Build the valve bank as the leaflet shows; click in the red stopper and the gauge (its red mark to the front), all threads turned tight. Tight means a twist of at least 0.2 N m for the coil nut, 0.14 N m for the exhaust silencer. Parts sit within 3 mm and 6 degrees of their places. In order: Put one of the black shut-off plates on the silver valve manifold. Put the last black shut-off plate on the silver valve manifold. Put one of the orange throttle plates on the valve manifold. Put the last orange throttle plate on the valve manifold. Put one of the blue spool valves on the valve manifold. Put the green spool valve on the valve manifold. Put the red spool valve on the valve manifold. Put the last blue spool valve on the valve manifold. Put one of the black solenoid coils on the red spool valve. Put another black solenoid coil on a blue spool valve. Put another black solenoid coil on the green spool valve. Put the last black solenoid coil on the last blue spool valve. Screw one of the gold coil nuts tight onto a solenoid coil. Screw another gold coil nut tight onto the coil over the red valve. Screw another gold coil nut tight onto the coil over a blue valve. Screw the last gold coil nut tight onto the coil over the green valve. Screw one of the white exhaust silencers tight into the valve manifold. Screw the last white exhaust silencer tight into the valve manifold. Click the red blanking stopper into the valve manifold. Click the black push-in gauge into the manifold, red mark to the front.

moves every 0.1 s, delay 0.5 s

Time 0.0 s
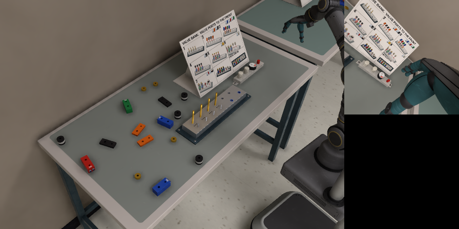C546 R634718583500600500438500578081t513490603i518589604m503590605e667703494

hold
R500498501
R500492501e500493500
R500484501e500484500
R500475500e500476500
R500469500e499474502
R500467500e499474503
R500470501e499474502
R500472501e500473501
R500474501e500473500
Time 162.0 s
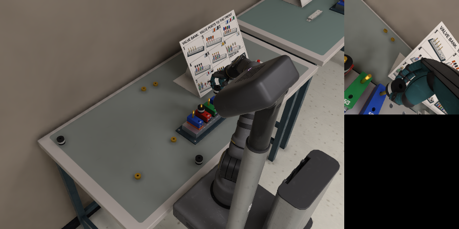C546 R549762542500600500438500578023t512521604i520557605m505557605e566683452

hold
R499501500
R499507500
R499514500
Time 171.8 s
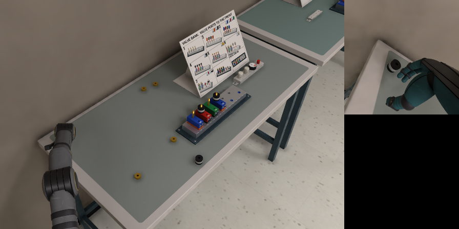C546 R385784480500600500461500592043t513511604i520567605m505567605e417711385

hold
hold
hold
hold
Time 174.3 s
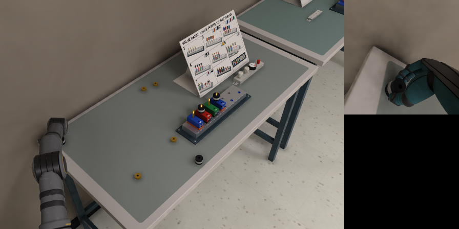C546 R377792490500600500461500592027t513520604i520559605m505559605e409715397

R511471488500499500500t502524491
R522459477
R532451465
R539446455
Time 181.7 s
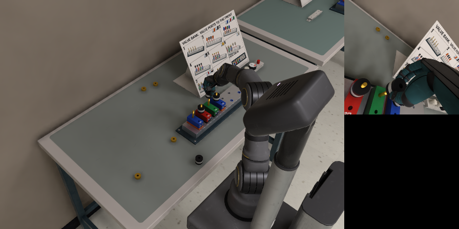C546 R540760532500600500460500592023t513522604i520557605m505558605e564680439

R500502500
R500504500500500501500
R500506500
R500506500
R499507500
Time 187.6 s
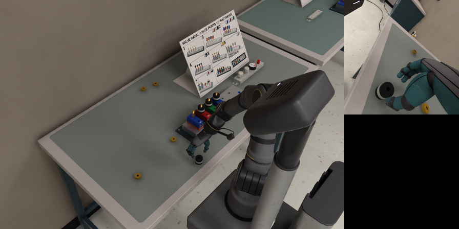C546 R526783466500600500408500460043t513511604i520567605m506567605e571677434

R502517498
R503524497499500499500
R502524499
R501517500
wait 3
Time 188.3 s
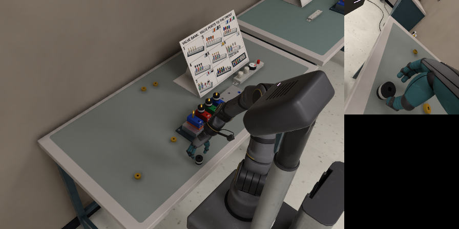C546 R527787466500600500408500460043t513511604i520567605m506567605e572679437

hold
R500500500500501500500t500506500i500495500m500495500
Rt500512500i500489500m500489500
Rt500512500i500488500m500488500
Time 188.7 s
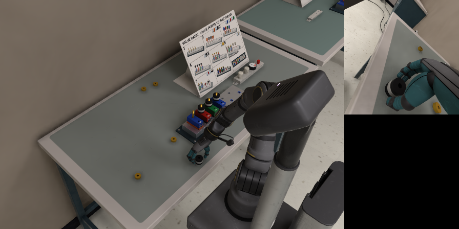C546 R527792465501600499408500460043t513511604i520567605m506567605e573681441

Rt500506499i499498500m500498499
Rt501513497i499496499m499496498
Rt502522493i498492497m499492496
Ri499490497m499490496
R499498501t502521493i499487497m500488496
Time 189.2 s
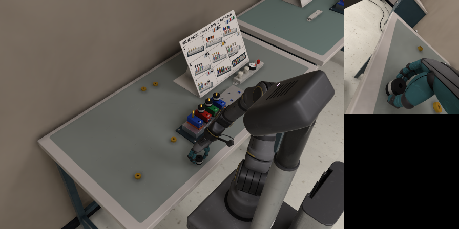C546 R527792465501600499408500461027t513520604i521559605m506559605e573681440

R500490501500501500500t502521493
R501480503500502500500t502522492i498486496
R503469510500509500500t502523492i498487496m500488496
R504461519500517500500
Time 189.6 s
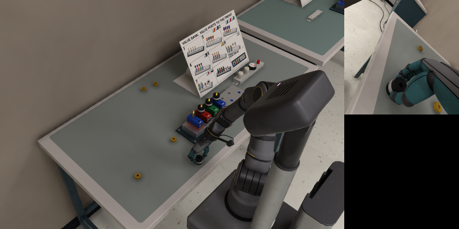C546 R527792465501600499408500461023t513523604i520559605m505559604e573681440

R503457535500526500500t503524491i498487496
R500455549500531500500
R496455561500532501500
R492457567500531501500
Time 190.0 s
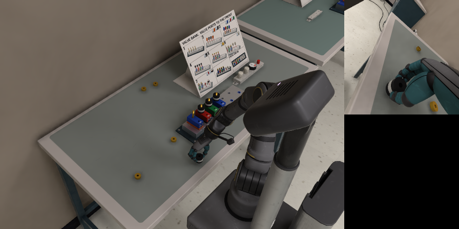C546 R527787466501600500407500463023t513522604i520558605m505558605e572679436

R489461569500529500500
R487466568500527500500
R487475561500523500500
R488484552501518500500t502523492i498488497
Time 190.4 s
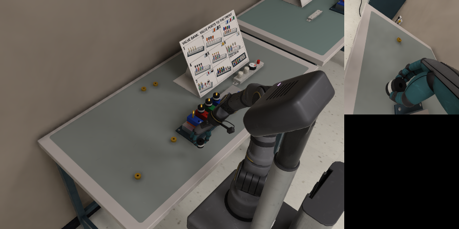C546 R528773480501600499400501494023t513523604i520558605m505558605e570675428

R491497537501512500500
R494505523501508500500
R496507512
R499505505t503522492m500489496
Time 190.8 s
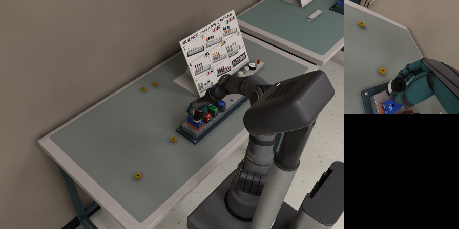C546 R524761502500600499403501525023t513523604i520558605m505558605e569677433

hold
hold
Rt502521493
hold
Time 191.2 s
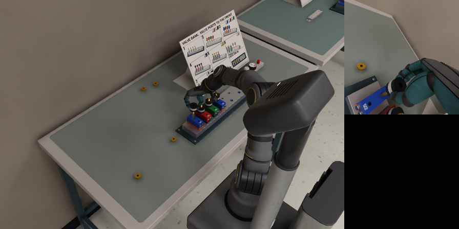C546 R522761512500600499407501537023t512523604i520558605m505558605e568679438

R500500500
R501501500501500501500
R501503500502500501500m499490497
R501505500i498489497
R501506500501500501500
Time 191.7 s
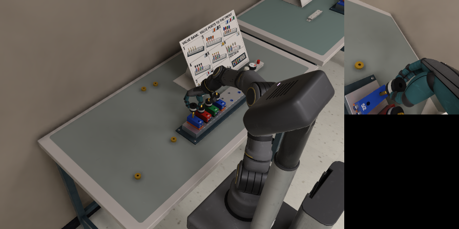C546 R522761512500600499407500537023t513522604i520558605m506558605e568680439

R500507500t502520493m500490496
hold
hold
hold
R500501500
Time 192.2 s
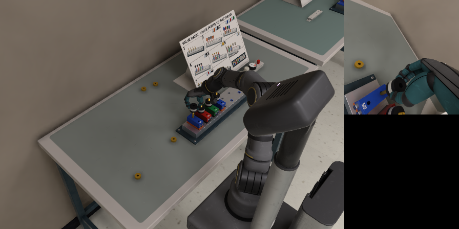C546 R522763512499600501407499537023t512522604i520558605m505558605e569680439

R500506501
R500513501
R500518501
R500520500
R500518500
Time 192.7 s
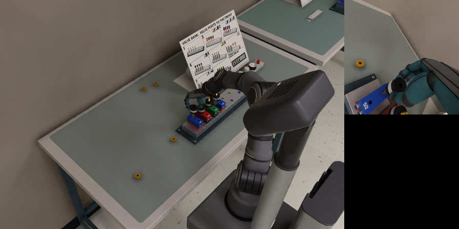C546 R522764512499600501407498537023t513522604i520558605m505558605e569680440

R500514500
R500509500
hold
hold
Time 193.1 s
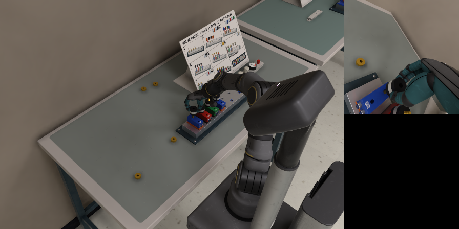C546 R522768512499600501407498537023t513522604i520558605m505558605e570682442

hold
Rt501516495i499491497m500492497
Rt500506499i500497499m500497499
R500499500t500499500i500501500m500501500
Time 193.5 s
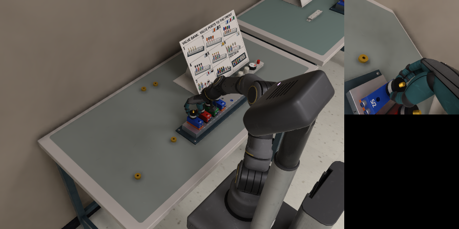C546 R522773512499600501407498537023t513522604i520558605m505558605e570683444

Rt500499500i500501500m500501500
Rt500499500i500502500m500502500
Rt500498500i500502500m500502500
Rt500493500i500506500m500506500
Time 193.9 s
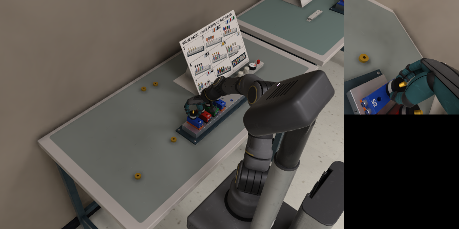C546 R522773512499600501407498537024t512522604i520558605m505558605e570683444

Ri500505500
Rt500496500i500502500m500503500
hold
R499494500t501501500i500498500m500498500
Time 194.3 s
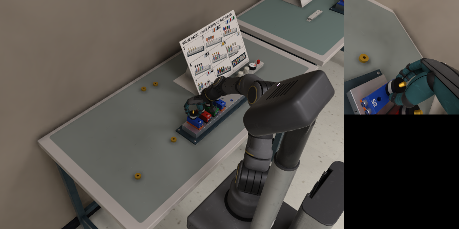C546 R522773512499600501407498537028t512520604i520561605m505560605e570683444

R499485500i500499500
R499474499m500499500
R497466497
R491466488500499500500
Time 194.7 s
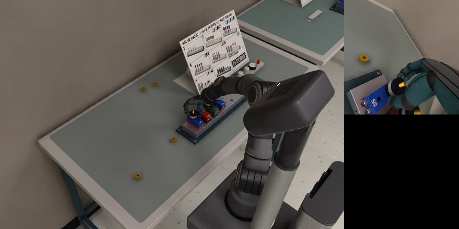C546 R522773512499600501407498537038t512514604i520565605m505565605e570683444

R480472474500498500500
R467483457500496500500
R457495444499494499500
R451505437499491499500
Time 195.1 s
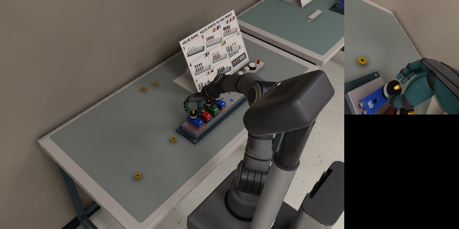C546 R522766512499600501407498537036t513515604i520564605m505564605e569681440

R448513435499487499500
R447518436500484500500
R447522438500481500500
R446525440499477500500
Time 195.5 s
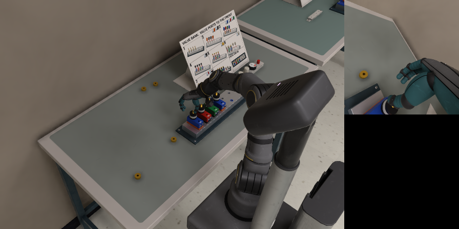C546 R513759500499600501406498534036t513515604i520564605m505564605e566675430

R445527441499474500500
R444529443499471500500
R444530445500470500500
R448531450500471500500
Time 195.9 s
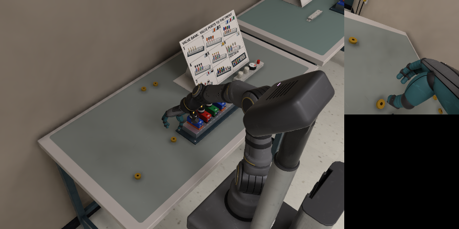C546 R496764479500600501402499518036t513515604i520564605m505564605e561674425

R455532457500475500500
R466531468499481500500
R478528480499487500500
R488520489
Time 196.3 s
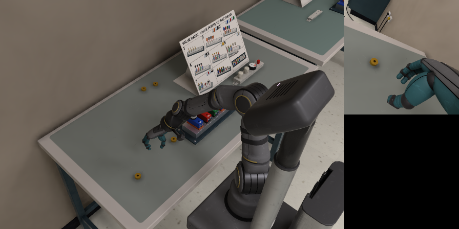C546 R478774460500600501401500487036t513515604i520564605m505564605e555678434

R495511496500497501500
hold
R500501500
hold
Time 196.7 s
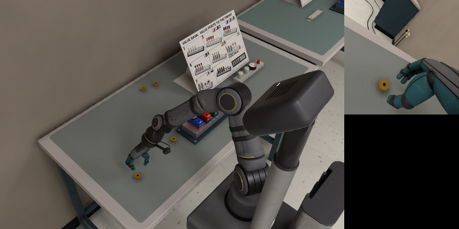C546 R465784447501600500407501463036t513515604i520564605m505564605e545686443

hold
hold
hold
hold
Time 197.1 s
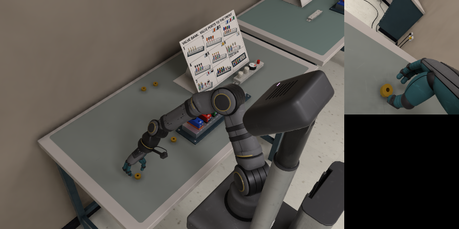C546 R463787446500600500408500460036t513515604i520564605m505564605e543688445

R501499501
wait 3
R502507499
R503514498
R503519497
R502518498
R501512499
hold
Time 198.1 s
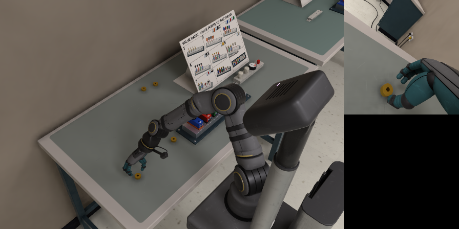C546 R464787446500600500408500460036t513515604i520564605m505564605e544688445

hold
hold
R500500500500499500500t500502500i500498500m500497500
Rt500508500i500492500m500491500
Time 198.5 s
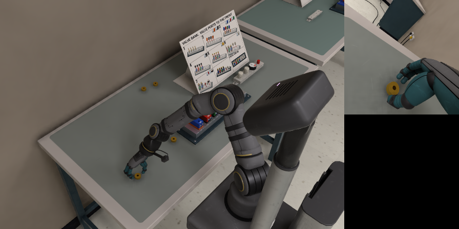C546 R464793445500600500408500460036t513515604i520564605m505564605e543692449

Rt500512500i500488500m500488500
R501500501500499500500t500502500i500498500m500499500
Rt500507498i500497499m500497498
Rt501513496i499495498m500494497
Rt501518495i499492498m500491497
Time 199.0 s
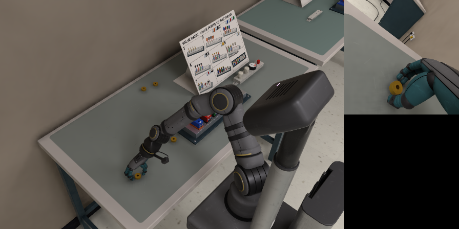C546 R464794445500600500409500460031t513517604i520561605m505561605e542692449

R500498501i499492498
R502490502t501513496i499493498
R506481507t500510498i499495499m500493498
R516472518500496500500
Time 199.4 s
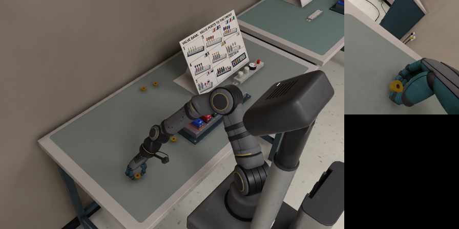C546 R465794445500600500409500459020t513524604i520556605m505556605e543692449

R528466532500493500500t501510497
R539464545500489500500
R547464554500487499500t501513496i499494498
R551466558500486499500t501515495i499493498m499492497
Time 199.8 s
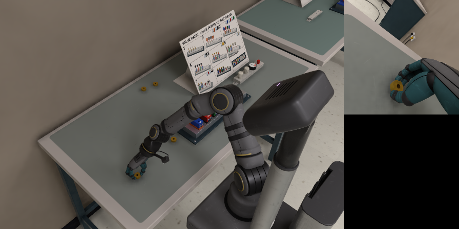C546 R465791446500600500409500459018t513525604i520556605m505556605e544691448

R552466560500486499500t501516495i499492498m499491497
R553467560500487500500m499491496
R553467561500487500500
R554469561499487500500
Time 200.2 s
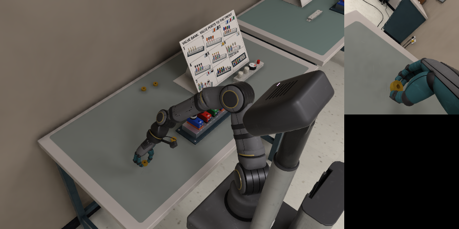C546 R476780458500600500413500450019t513524604i520555605m506555605e553686446

R554470562499487499500
R554474563500487499500
R553479562500487499500
R548489557500488499500
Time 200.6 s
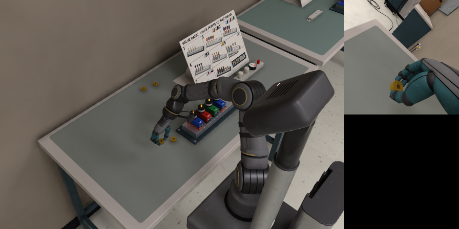C546 R493769478499600501422500437018t513524604i520555605m505555605e560686448

R541498549500489499500
R529509534500492499500
R518514521
R508513510
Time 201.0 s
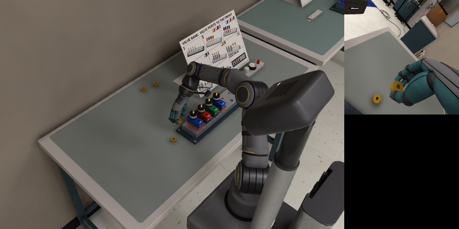C546 R510760498499600500432500426018t513524604i520555605m504555605e564693454

Rt500511497i499496499m501495498
hold
hold
hold
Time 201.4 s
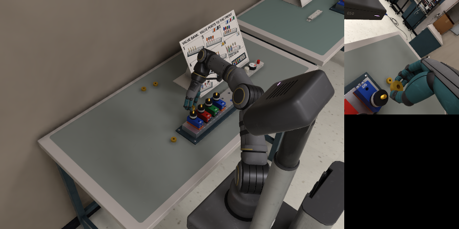C546 R521761511500600500440500420018t513524604i520555605m504555605e563704462

hold
hold
R499500499
hold
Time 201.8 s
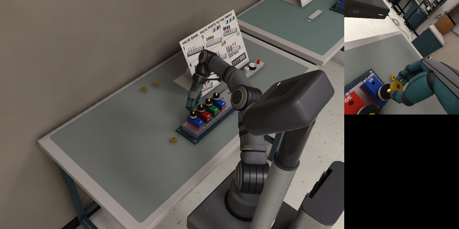C546 R522763512500600500440500420019t513524604i520555605m506555605e563705463

hold
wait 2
R500500500
R501502501
R501504502500499501500
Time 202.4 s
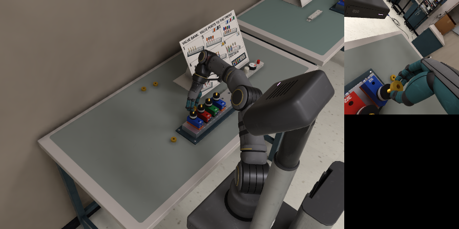C546 R522763512500600500440500420019t513524604i520555605m506555605e563705463

R501505502
R500506501
R500507500500500500500
R500507500
R500507500
hold
